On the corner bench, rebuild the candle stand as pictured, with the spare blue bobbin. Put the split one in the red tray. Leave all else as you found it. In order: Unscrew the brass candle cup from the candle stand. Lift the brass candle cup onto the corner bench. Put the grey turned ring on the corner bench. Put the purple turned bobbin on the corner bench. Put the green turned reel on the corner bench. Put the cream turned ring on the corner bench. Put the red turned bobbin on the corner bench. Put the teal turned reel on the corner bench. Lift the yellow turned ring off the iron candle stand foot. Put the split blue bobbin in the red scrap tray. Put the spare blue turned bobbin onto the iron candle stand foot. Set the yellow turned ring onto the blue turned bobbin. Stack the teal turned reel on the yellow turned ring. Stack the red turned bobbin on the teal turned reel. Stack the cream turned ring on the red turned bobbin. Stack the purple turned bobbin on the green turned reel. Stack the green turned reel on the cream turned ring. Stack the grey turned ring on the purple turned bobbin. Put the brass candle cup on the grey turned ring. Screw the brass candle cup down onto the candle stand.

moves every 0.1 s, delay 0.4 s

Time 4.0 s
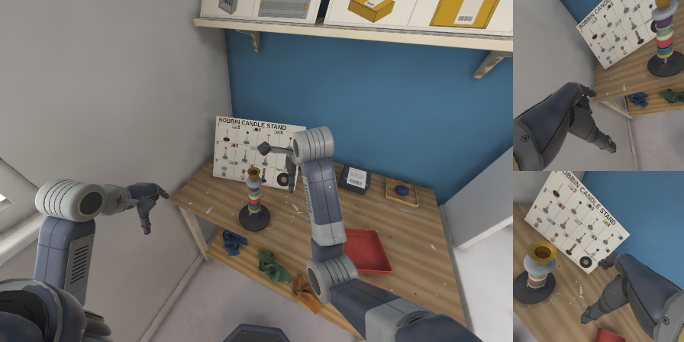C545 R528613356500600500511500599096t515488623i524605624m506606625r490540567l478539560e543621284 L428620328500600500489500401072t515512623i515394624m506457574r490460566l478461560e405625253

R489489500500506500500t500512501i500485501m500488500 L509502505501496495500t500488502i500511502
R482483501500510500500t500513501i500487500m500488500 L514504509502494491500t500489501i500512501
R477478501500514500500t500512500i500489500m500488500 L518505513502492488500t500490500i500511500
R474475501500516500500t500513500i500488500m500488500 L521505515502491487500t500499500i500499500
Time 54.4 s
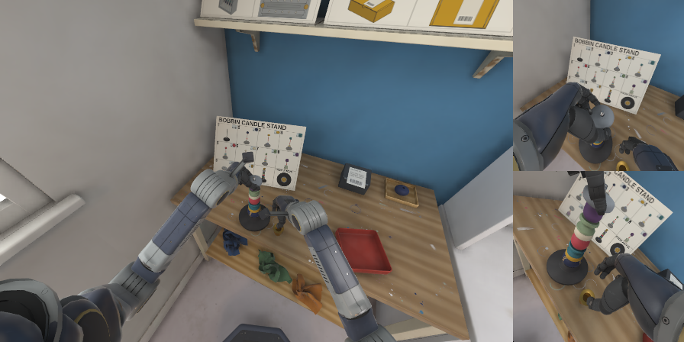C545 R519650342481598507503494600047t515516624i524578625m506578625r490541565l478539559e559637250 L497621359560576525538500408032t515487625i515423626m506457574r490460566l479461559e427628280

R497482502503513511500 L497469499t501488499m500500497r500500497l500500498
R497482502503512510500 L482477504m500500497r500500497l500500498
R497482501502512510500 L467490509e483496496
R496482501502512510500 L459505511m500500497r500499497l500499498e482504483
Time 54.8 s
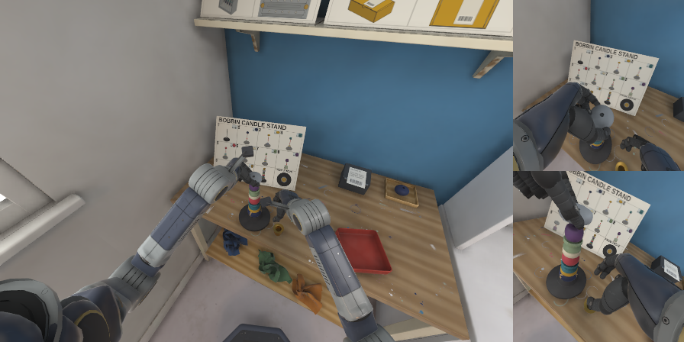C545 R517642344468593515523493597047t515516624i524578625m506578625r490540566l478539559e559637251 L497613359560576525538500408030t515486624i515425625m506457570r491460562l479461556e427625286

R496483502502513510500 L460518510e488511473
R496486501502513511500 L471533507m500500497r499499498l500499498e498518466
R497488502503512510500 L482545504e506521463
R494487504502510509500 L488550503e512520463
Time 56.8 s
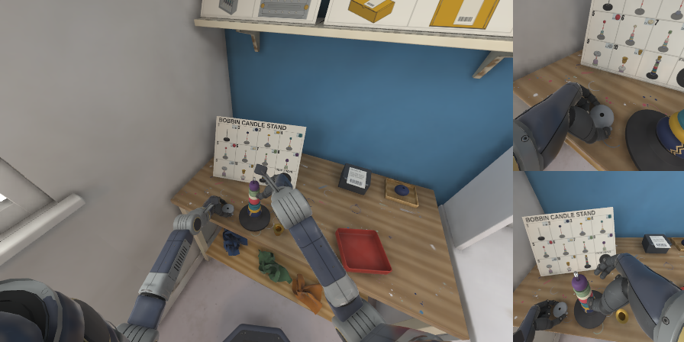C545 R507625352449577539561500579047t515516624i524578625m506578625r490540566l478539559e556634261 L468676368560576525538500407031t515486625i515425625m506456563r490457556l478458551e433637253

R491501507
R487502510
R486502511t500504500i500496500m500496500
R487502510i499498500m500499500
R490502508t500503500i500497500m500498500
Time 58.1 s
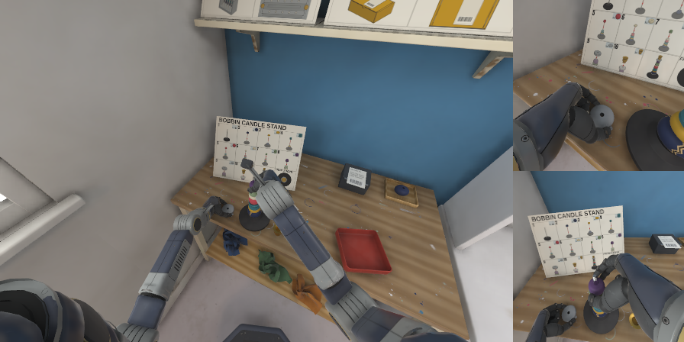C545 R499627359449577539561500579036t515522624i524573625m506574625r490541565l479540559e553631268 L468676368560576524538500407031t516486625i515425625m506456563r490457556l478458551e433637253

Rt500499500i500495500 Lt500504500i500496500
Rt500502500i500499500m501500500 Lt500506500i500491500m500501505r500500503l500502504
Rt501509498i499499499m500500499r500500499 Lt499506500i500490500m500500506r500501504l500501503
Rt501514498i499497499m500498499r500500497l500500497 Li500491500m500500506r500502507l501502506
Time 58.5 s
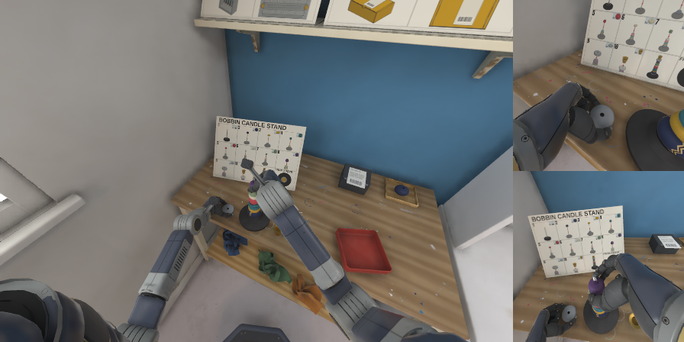C545 R499627359449577539561500579029t515524624i524568626m506569625r490540566l479539559e553631268 L468676368560576525538500407033t516488625i515423625m506456563r490457556l478458551e433637253

Rt501513497i499495498m500496498 Lm500500506r500501504
Ri499493498m500495498r500500497 L500498499t499499500i499500500m500500506r500501506l501501505
Rr500500497l500500498 L498489498t499496500i500506500m500500503r500500503l500500502
Rm500495499r500500497l501500498 L495478496t500491500i501511500m500500498r500500499l500499499
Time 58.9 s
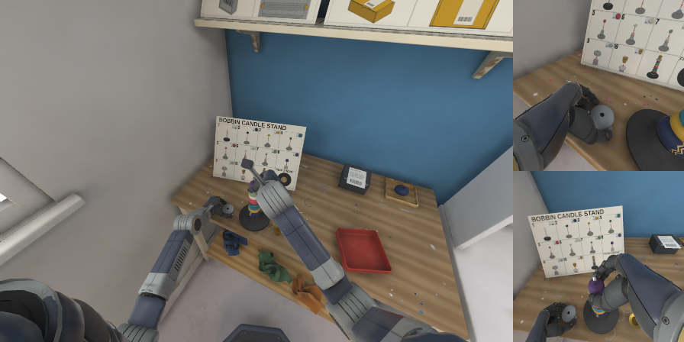C545 R499627359449577539561500579028t515524624i524567626m506568625r490540566l479539559e553631268 L468676368560576525538500408044t516494625i515414625m506456568r490458559l478460554e433637253

Rr500500497l501501498 L493467494t500488500i501512500l501500497
Rr500500497l500501498 L495458492t500500499i500502500m500500501r500500501l500500501
L505454487t500501500i499500500
R501497499r500501498l500500498 L515454482t500501500i499497500l500500502e502501497
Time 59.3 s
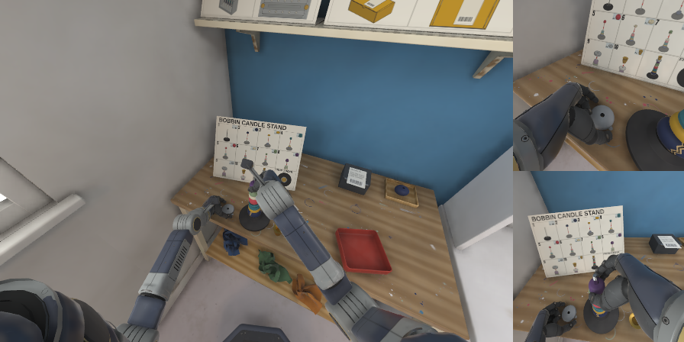C545 R499627359449577539561500579026t515525624i524566625m506568624r490540561l479540555e553631268 L468673367560576524538500408041t515492625i515415625m506456574r490459565l479461559e434637252

R501489499 L523455479i500499500e501501499
R501479499 L527457478e499500503
R501469499r499501499l500501499 L532459480
R501462500e497485524 L533464485
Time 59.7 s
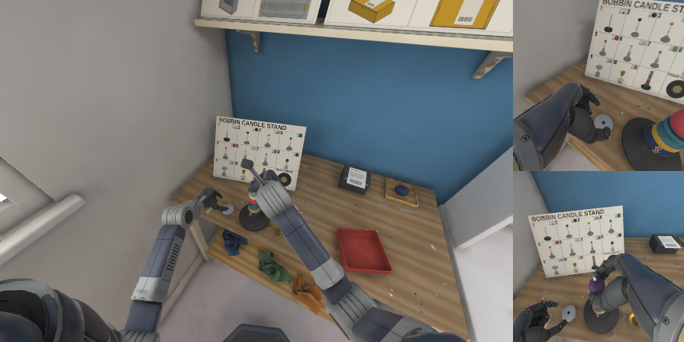C545 R499627359449577539561500579026t515525624i524566625m506568625r491540558l479541553e553631268 L468655363560576525538500408034t515488624i515421625m506456574r490459565l479461559e436638250

R504463500e498484524 L530477495
R510469501r500501499e500487519 L525490502
R524483504500500500500e508495507 L515497503
R537497507
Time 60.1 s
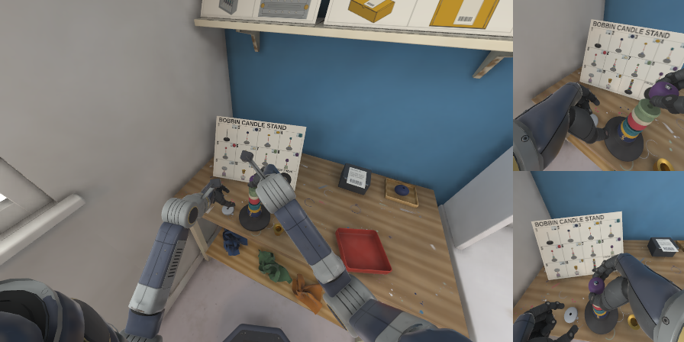C545 R499616359449577539561500579026t515525624i524566625m506567625r490541557l479541551e552627276 L479636355559576525539500408033t515486625i515420625m506456574r490459566l479461559e434637255

R541512507
R536526506
R526538504
R516546503
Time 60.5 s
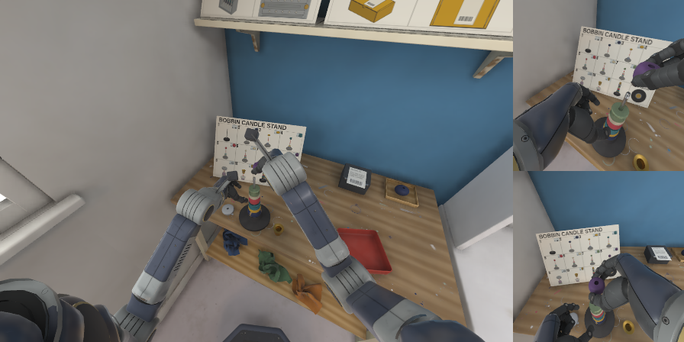C545 R507606360449577539561500579026t515525624i524566625m506568625r490542556l478541551e555625279 L488632355559577525538500408033t515486625i515420625m506456574r490459566l479461559e431636261

R511550502
R510550501
R510550500 L500499499
R511550501
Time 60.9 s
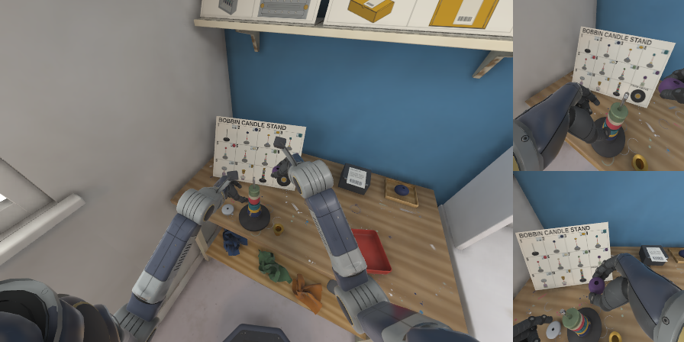C545 R520619363449577539561500579026t515525624i524566625m506568625r490542556l478541551e559632267 L488632355560576525538500408033t515486625i515420625m506456574r490459566l479461559e431636261

R510549501
R509547500
R506543500
R503539499
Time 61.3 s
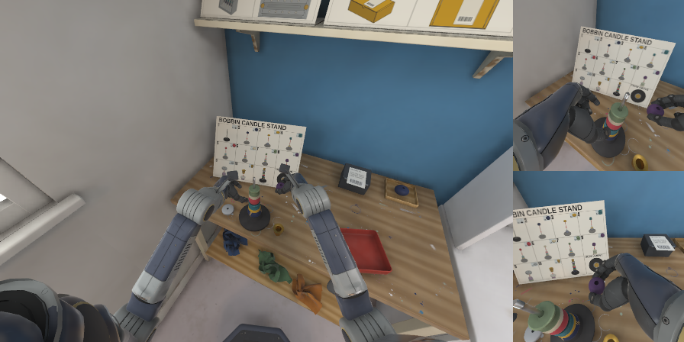C545 R525642364449577539561500579026t515525624i524566625m506568625r490542556l478541551e558636254 L488632355560576525538500408033t515486625i515420625m506456574r490459566l479461559e431636261

R501534499
R500529499
R500521499
R500514499
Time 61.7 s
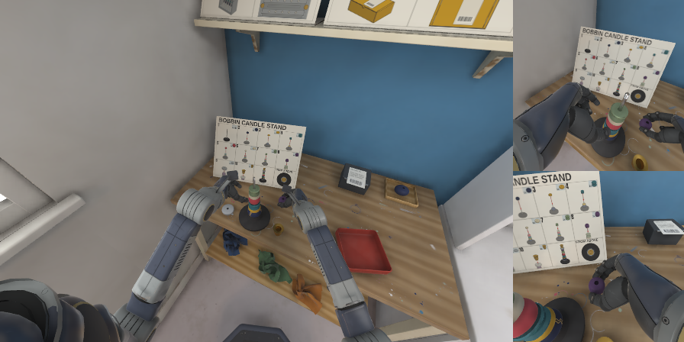C545 R528662365449577539561500579026t515525624i524566625m506568625r490542556l478541551e557638248 L488632355560576525538500408033t515486625i515420625m506456574r490459566l479461559e431636261

R500507499
hold
hold
Rt501506499i500497499m500497499 L506501501
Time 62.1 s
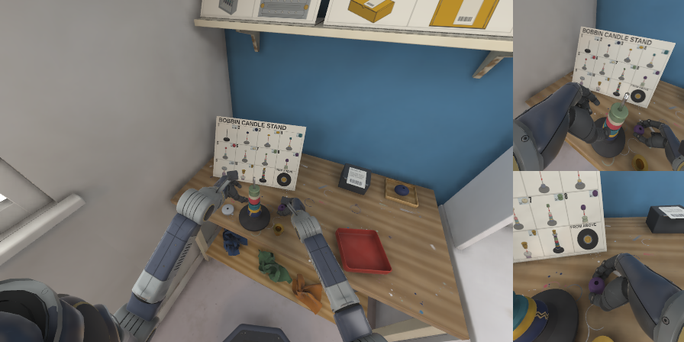C545 R528674365449577539561500579026t515525624i524566625m506568625r490542556l478541551e557638247 L488632355560576525538500408033t515486625i515420625m506456574r490459566l479461559e431636261

Rt500499500i500499500m500499500 L511502504
Rt500499500i500502500m500501500 L515502506
R500500498t500498500i500503500m500503500 L518502507t500497500i500503500
R502492497t500497500i500504500m500505500 L517502506t500495500i500504500
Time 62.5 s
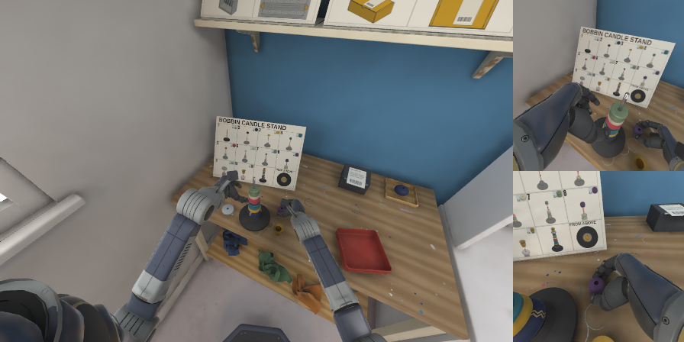C545 R528674365449576540561500579026t515525624i524566625m506567625r490542556l478541551e557638247 L488632355560576525538500408033t515486625i515420625m506456574r490459566l479461559e431635262

R505482495t500494500i500508500m500508501r500499502l500499501 L513501504t500497500i500503500
R507470493t500495500r500497503l501497503 L507500502t500495500i500505500
R509463490t500498500i500504500r500499506l500498505 Lt500496500i500505500
R508459484t500496500i500504500m500504500r500500504l500499503 Lt500495500i500505500
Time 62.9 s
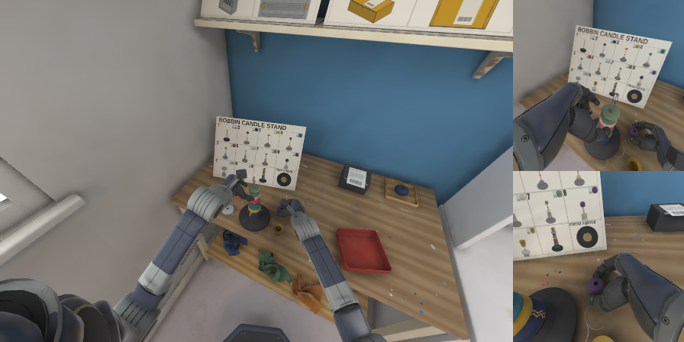C545 R528674364449577539561500579031t515522624i524569625m507569624r490542556l478541551e557638246 L495633358560577524538500407031t515485625i515422625m506456574r490459566l479461559e430634268

R506458479r500499503l500500502 Lt500495500i500505500
R504458475i500503500r500500502l501500502 Lt500497499i500503499
R503458473r500500502 Lt501493498i501507498m500500498r500500499l500500499
R503459472r500500502l500500502 Lt501489498i501511498m500500497r500500497l500500497
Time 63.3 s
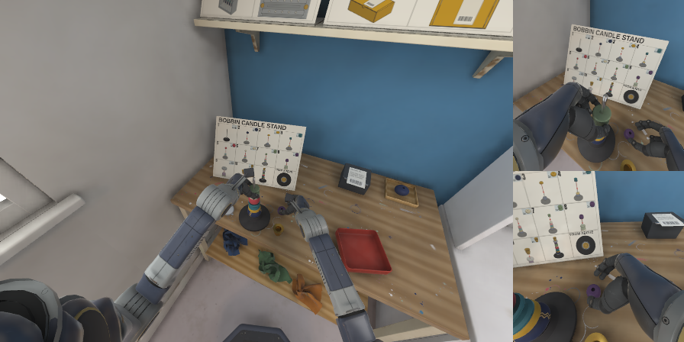C545 R531661361449577540561500579043t515518624i524576625m507576625r490540561l478539555e556639243 L497634359560576525538500408023t515480625i515427625m506456574r490459566l479461559e431633270

R502461473r500500502l500500502 L500498499t501489498m500500497l501500497
R501469479 L500489499t501489498i501511498m500500497r500500497
R501479486 L500478499t501488498m500500497r500500497l501499498
R500489493r500500501 L500466499m500500497l500500498e491486528
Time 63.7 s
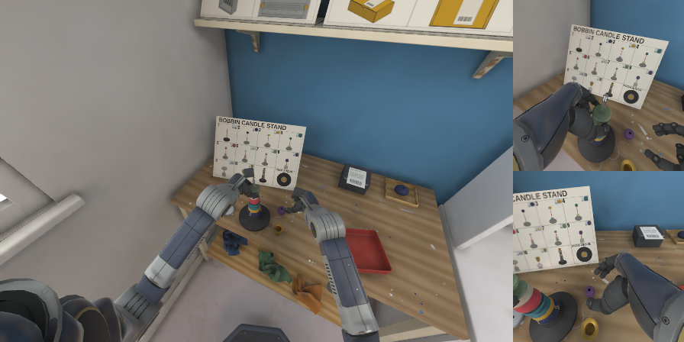C545 R533642350449577540562500579050t515514624i524579625m507579625r490540564l479539557e555639238 L497634359560576525538500408021t515479624i515429625m506456573r490459565l479461559e431633270

L500457499m500500497r500500497l500500498
L499456499t501489498m500500497l500500498
L499460500m500500497r500499497l500499498
L493469510
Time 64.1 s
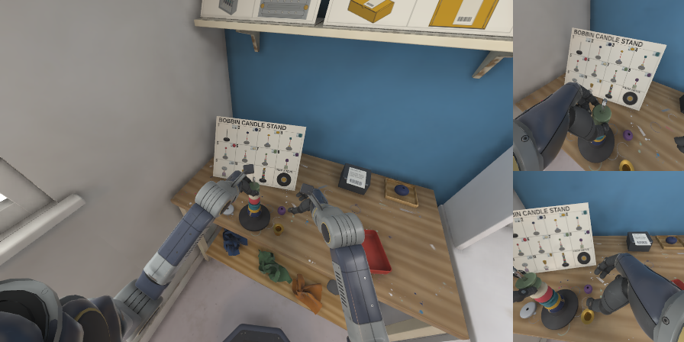C545 R534631342449577540561500579050t515514624i524579625m507579625r490540565l479539559e555639238 L497627359560576525538500408020t515478624i515429625m506456569r490459561l479460555e429630277

L485481520m500499498l500499498
L478496530m500499498r499499499e489489508
L475510534
L479528528
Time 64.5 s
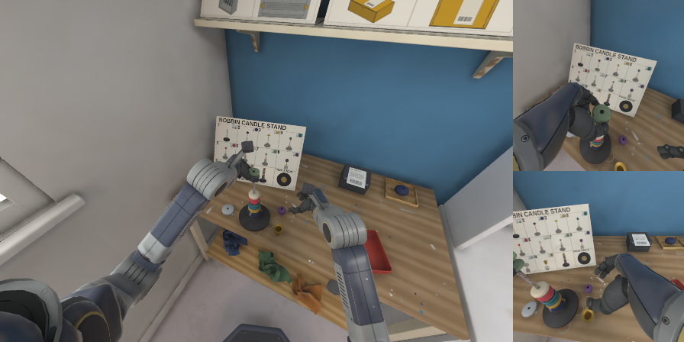C545 R533630342449577539561500579050t515514624i524579625m507579625r490540566l479539559e555639238 L497609360560576525538500408020t515478624i515429625m506456565r490459558l479460553e427622290

L486543519r500499499l500499500
L491550512
L493553509e502516477
L493554508
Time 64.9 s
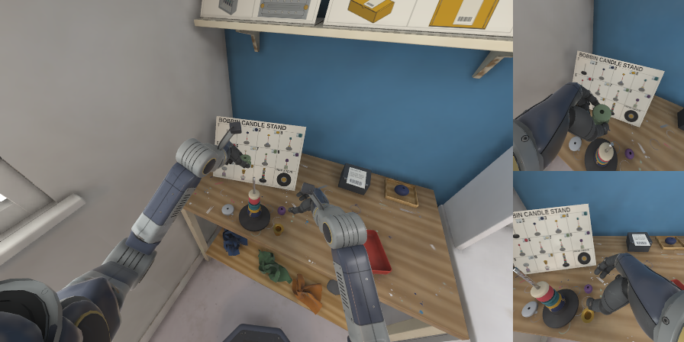C545 R533631342449577539561500579050t515514624i524579625m507579625r490540566l479539559e555639238 L488610373560577524538500408021t515478624i515429625m506455563r490458557l478459551e424621290

L493554509
L494553508
L494551507
L496548505e503503494
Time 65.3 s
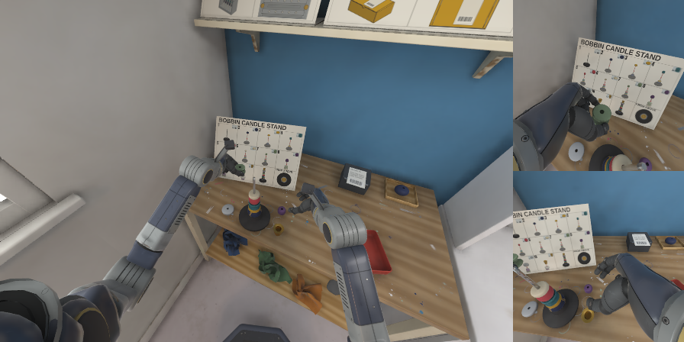C545 R533630342449577539561500579050t515514624i524579625m507579625r490540566l479539559e555639238 L484632379560576524538500407021t515478624i515429625m506455563r490457556l478458551e425627280

L498544502
L498538500
L500532499
L500524499
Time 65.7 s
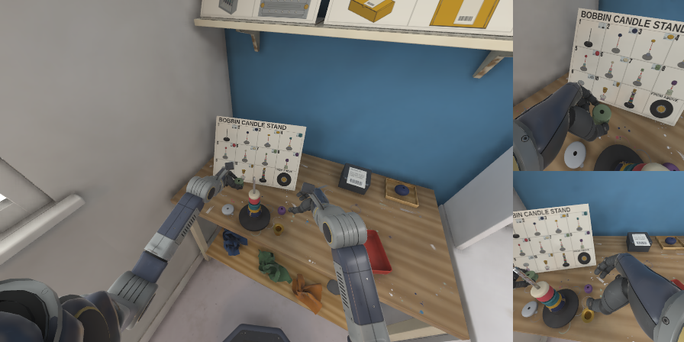C545 R533630342449577539561500579050t515514624i524579625m507579625r490540566l479539559e555639238 L481655383560576524538500407021t515478624i515429625m506455563r490457556l478458551e427630275

L500516499
L500507499
hold
hold
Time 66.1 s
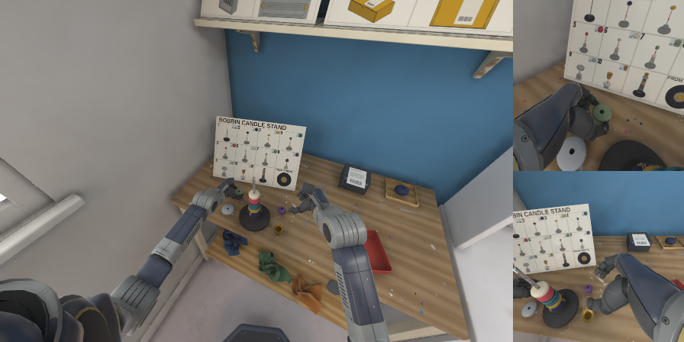C545 R533630342449577539561500579050t515514624i524579625m507579625r490540566l479539559e555639238 L481672384560576524538500407021t515478624i515429625m506455563r490457556l478458551e429631274

Lt501494499i501506499
Lt501500500i500501500
Lt500502500i500498500
Lt500503500i500497500
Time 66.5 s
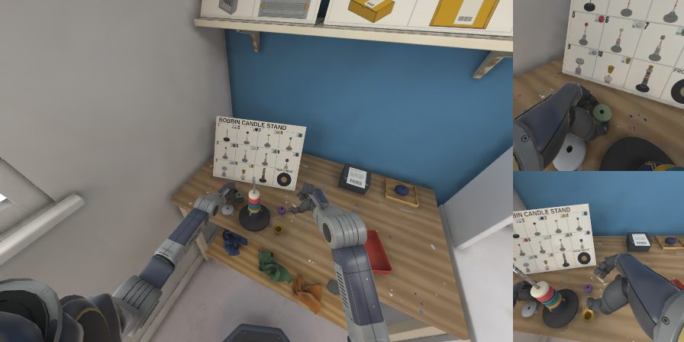C545 R533630342449577539561500579050t515514624i524579625m507579625r490540566l479539559e555639238 L480675384560576525538500408021t515478624i515429625m506455563r490457556l478458551e429632274

Lt500503500i500496500
Lt500505500i500495500m500501503r500501502l500501501
Lm500501507r500502504l500500503
Lt500502500m500502507r500501503l500501503
Lm500500506r500501506l501502506
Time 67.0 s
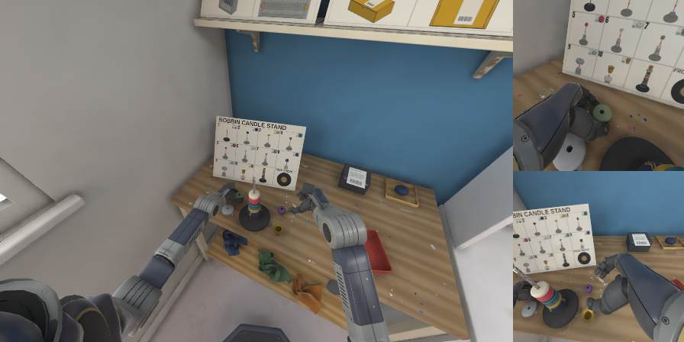C545 R533630342449577539561500579050t515514624i524579625m507579625r490540566l479539559e555639238 L481675384560576525538500408025t515481624i515426625m506455563r490457556l478458551e429632274

Lm500500505
L498494498r500501504l500500503
L496485497r500500502l500500502
L493473494r500500502
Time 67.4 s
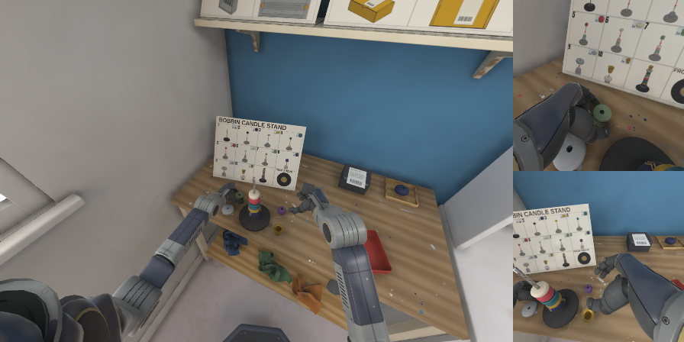C545 R533630342449577539561500579050t515514624i524579625m507579625r490540566l479539559e555639238 L481675384560576525538500408030t515485624i515422625m506457570r490459560l478459554e429632274

L491463490e492500493
L493459481t500503500i500497500
L499461470
L505464461t500502500
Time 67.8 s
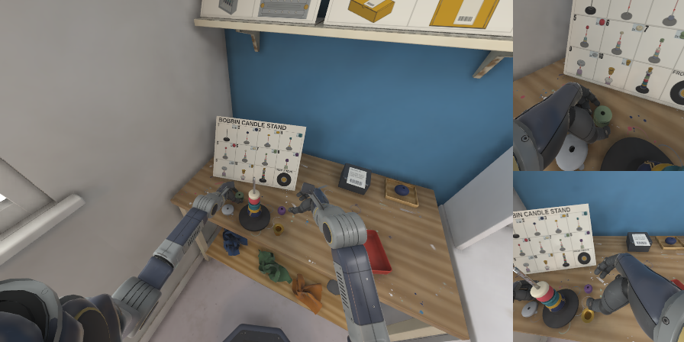C545 R533630342449577539561500579050t515514624i524579625m507579625r490540566l479539559e555639238 L479670383560576525538500408030t515485624i515422625m506457574r490460565l478460559e429632272

L507466457
L510468457
L514469459
L517475471
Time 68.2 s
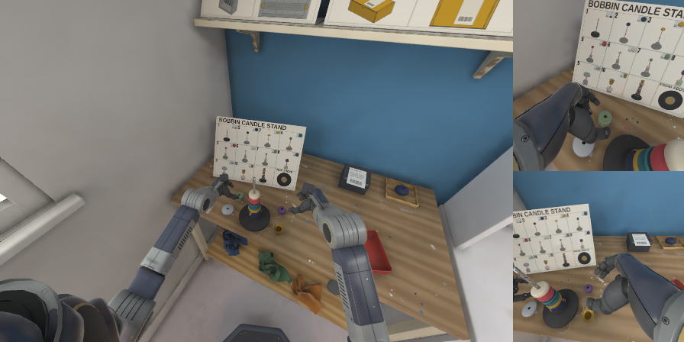C545 R533630342449577539561500579050t515514624i524579625m507579625r490540566l479539559e555639238 L477653373560576525538500408034t515487624i515419625m506457574r490460566l478461559e430635262

L521486488e494498509
L519495499
hold
hold
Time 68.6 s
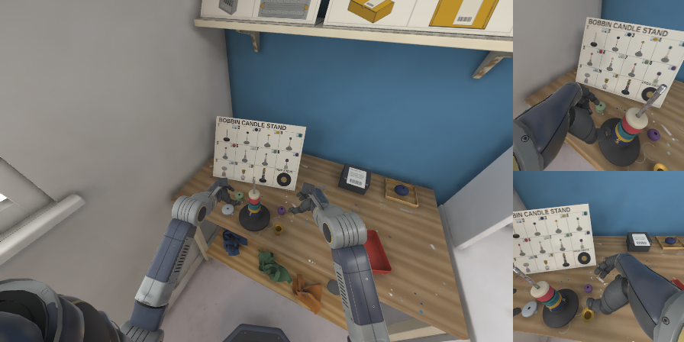C545 R533630342449577539561500579050t515514624i524579625m507579625r490540566l479539559e555639239 L481640356560576525539501408034t515487624i515419625m506457574r490460566l478461559e437638253

L500499499
hold
hold
L506501501
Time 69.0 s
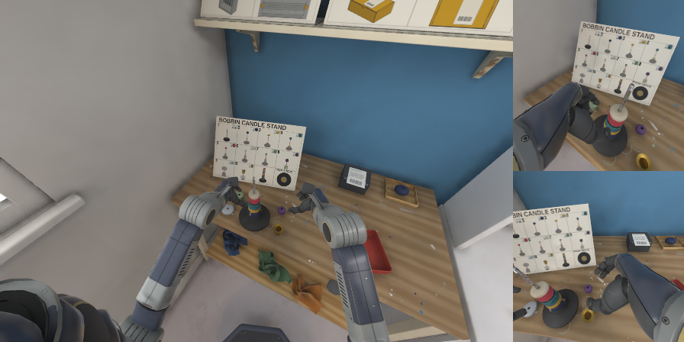C545 R533631342449577539561500579050t515514624i524579625m507579625r490540566l479539559e555639238 L487637355559577525538500408034t515487624i515419625m506457574r490460566l478461559e434637256

L512502504
L516502506
L518502507t500497500i500504500
L516502506t500495500
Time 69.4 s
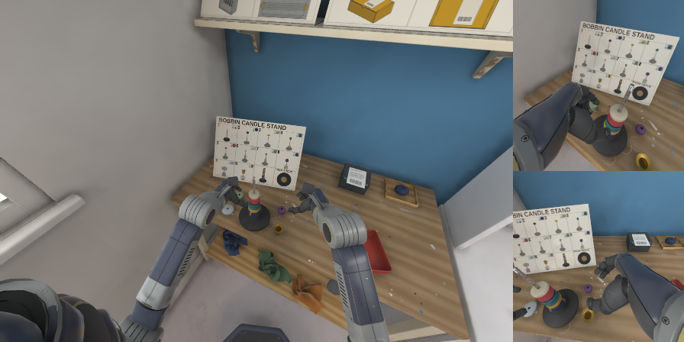C545 R533630342449577539561500579050t515514624i524579625m507579625r490540566l479539559e555639238 L488637355560576525538500408034t515487624i515419625m506457574r490460566l478461559e434637257

L513501504500501500500t500497500
L507500502t500496500i500504500
L502500499500500500500t500501500i499500500
Lt500501500i500499500
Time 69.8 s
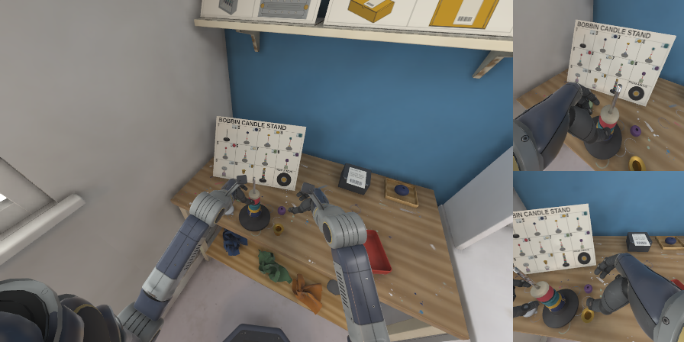C545 R533630342449577539561500579050t515514624i524579625m507579625r490540566l479539559e555639238 L495639358560577524538500407032t515486624i515421625m506457574r490460566l478461559e433635264

Lt500496500i500505500
hold
Lt500495500i500506500
Lt500499500i500502500
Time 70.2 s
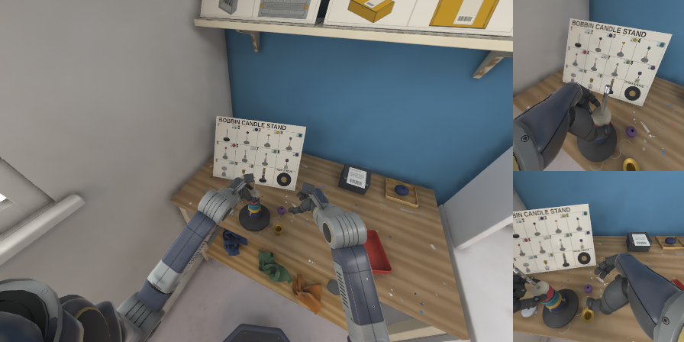C545 R533630342449577539561500579050t515514624i524579625m507579625r490540566l479539559e555639238 L497639359560577524537500407028t515483624i515424625m506457574r490460566l478461559e432635266

Lt500494499i501506499m500500499r500500499l501500499
Lt500490498i501511498m500500497r500500497l501500497
R499500499t500498500i500503500m500503500 L500498499t500488497i501512497m500500497
R493505501 L500489499t501488498i501513497m500500497r500500497l501500497
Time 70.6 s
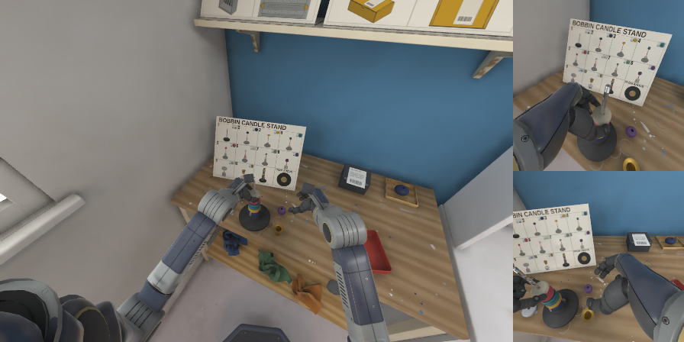C545 R533630342449577539561500579050t515514624i524579625m507579625r490540566l479539559e555639238 L497639359560577524537500407023t515480625i515427626m506457574r490460566l478461559e433635266

R484511503t500498500i500502500 L500477499m500500497r500500497
R473518506 L500465499m500500497r500500497l500500498
R464524509 L500457500m500500497r500500497l500500498e490484535
R460523512 L500454500
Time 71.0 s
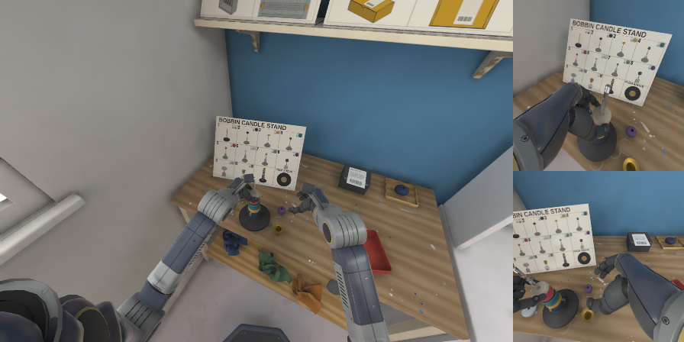C545 R533631342449577539561500579052t515513624i524581625m507581625r490540566l479539559e555639238 L497638359560577524538500407021t515479624i515429625m507457571r490460563l479461557e432635267

R461519513e505498522 L499456500m500500497r500499497l500499498
R469511513 L496461500
R480504511 L489469503
R489500505 L475484509m500499498r500499499l500499499
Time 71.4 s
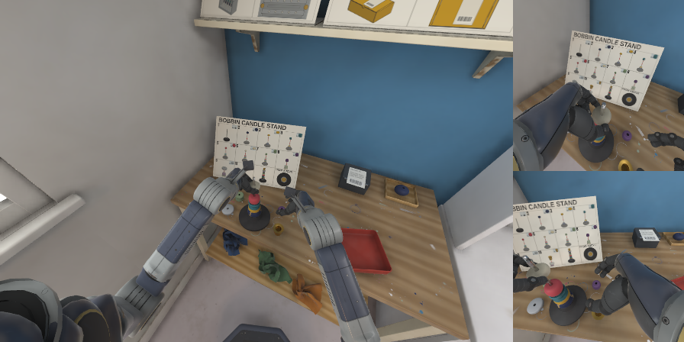C545 R520640346449577539561500579055t515512624i524582625m507582625r490540566l479539559e555639241 L497622359560577524538500407021t515479624i515429625m507457567r490460560l479461554e429629280

L461499514e483500490
R500499499 L457514516e484507479
L460526515m500499499r499499499l500499499e491512473
L467537512e498516469
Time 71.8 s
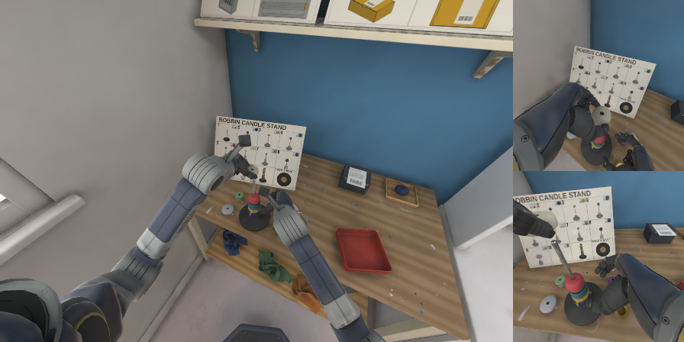C545 R508644351449577539561500579055t515512624i524582625m507582625r490540566l479539559e556638249 L494607360560577524537500407021t515479624i515429625m507457564r490459557l479460552e426623288

L472544510e503516469
L474546509e506514471
L474546509e506511476
L475547509e505508481
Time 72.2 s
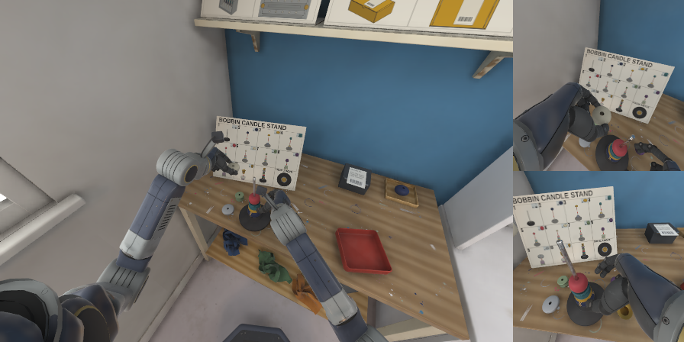C545 R508644352449577539561500579055t515512624i524582625m507582625r490540566l479539559e557638249 L476616368560577524537500407022t515479624i515429625m507455563r490458556l478458551e422627277

L475547510
L475546509
L476545508
L483544506
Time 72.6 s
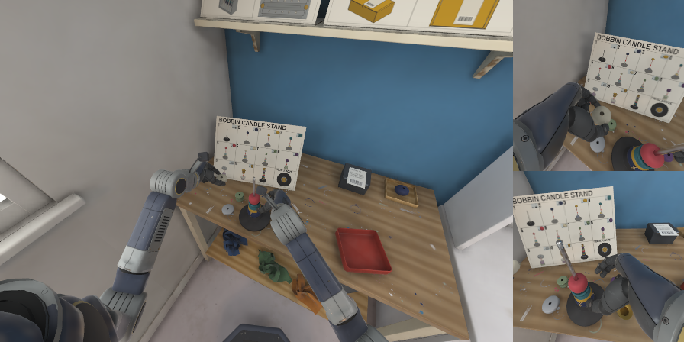C545 R508644352449577539561500579055t515512624i524582625m507582625r490540566l479539559e557638250 L464636372560577524537500407022t515479624i515429625m507455562r490458556l478458551e424632266

L490542503
L496537500
L500532499e500500499
L501524499
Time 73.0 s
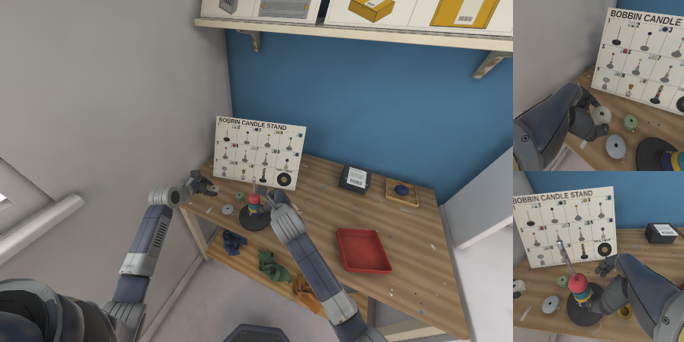C545 R508644352449577539561500579055t515512624i524582625m507582625r490540566l479539559e557638249 L454657377560577524537500407022t515479624i515429625m507455562r490458556l478458551e425634263

L500515499
L501507499
hold
Lt501489498i502510498r500499500
